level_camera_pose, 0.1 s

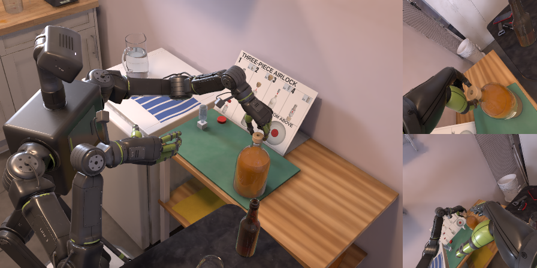R -77 770 888, 21 32 93, 98 1 -22, 96, tips 15 -12 123, 21 106 124, 4 106 125, -13 107 122, -28 104 102. L 252 987 1145, 17 98 7, -75 8 65, 20, tips 16 -22 125, 15 -71 126, 6 -43 70, -10 -41 62, -22 -39 56. Base. Camera 1266, 4 66 75, 100 -5 0
R481693472521532593598501478096t500500500i500500500m500500500r500500500l500500500 L563747536517598507425508565020t500500500i500500500m500500500r500500500l500500500 B500500500

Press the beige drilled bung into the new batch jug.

L563747536517598507425508565022t500502500i500498500m500500501r500500501l500500501
